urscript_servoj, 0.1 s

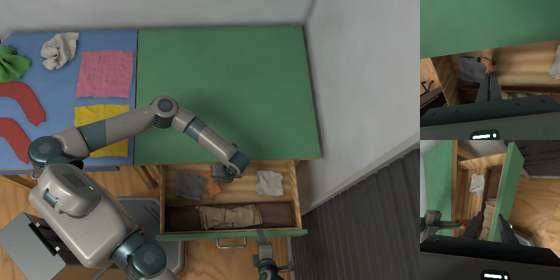R joints 62 100 -92 123 104 -27 48, 428 -443 855, 44 47 -77, -51 -57 -64, 45. L joints 75 -10 -94 73 88 -98 132, 484 -149 806, -22 20 -96, 70 -65 -29, 3. Torso joints 685. Base. Camera 191 -387 2357, 24 23 -94, 71 -71 1
servoj([1.0814, 1.7395, -1.6123, 2.1546, 1.8238, -0.4728, 0.8322]) # right
rq_move(165) # right
servoj([1.3151, -0.1766, -1.6345, 1.2757, 1.5316, -1.7023, 2.3044]) # left
rq_move(249) # left
set_torso([0.685])
set_base([0.000, 0.000, 0.0000])

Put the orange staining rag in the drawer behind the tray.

servoj([1.0815, 1.7395, -1.6126, 2.1543, 1.8250, -0.4726, 0.8310]) # right
servoj([1.2991, -0.2374, -1.6465, 1.1254, 1.5096, -1.6844, 2.2163]) # left
rq_move(255) # left
set_base([0.000, 0.000, 0.0003])
